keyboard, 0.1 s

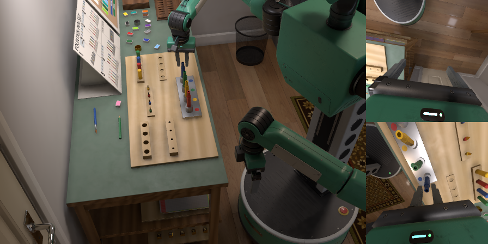R -42 1101 1353, 2 100 0, -100 2 9, 24. L 157 986 702, 0 100 0, 13 0 -99, 110. Base. Camera 1230, -3 73 68, 100 4 0

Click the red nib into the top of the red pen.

R> a1 r10 q1
